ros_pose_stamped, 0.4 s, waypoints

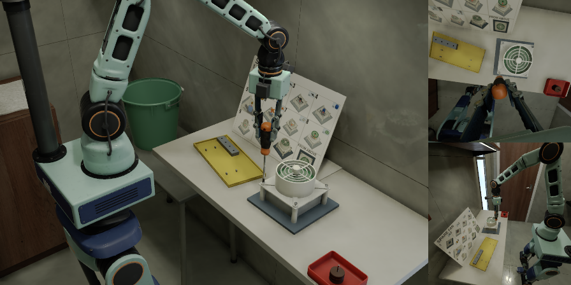R 436 -159 256, 0 0 -100, 40 -92 0, 31. Base. Camera -381 -992 955, 51 67 -54, 80 -61 0
pose: {position: {x: 0.4360, y: -0.1591, z: 0.2556}, orientation: {x: 0.979, y: 0.203, z: 0.001, w: 0.002}}
gripper: {position: 0.0310}
base: {forward: 0.0000, left: 0.0000, turn_left: 0.000}

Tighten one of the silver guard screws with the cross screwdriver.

pose: {position: {x: 0.4355, y: -0.1588, z: 0.2575}, orientation: {x: 1.000, y: -0.018, z: 0.002, w: 0.001}}
gripper: {position: 0.0004}
base: {forward: -0.0001, left: 0.0001, turn_left: 0.000}
